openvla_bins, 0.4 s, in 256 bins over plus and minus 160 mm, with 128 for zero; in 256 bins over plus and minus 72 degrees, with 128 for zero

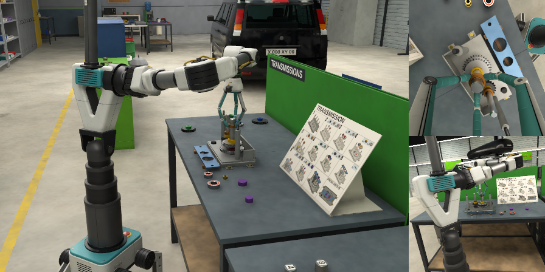R 121 -50 1757, 0 95 31, -67 -23 70, 31, tips 0 -21 199, 19 11 199, -19 12 199. Base. Camera 665, 0 -95 -32

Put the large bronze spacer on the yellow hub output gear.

128 158 138 128 128 128 24 128 125 129 131 131 130 124 131 130 128 128 128
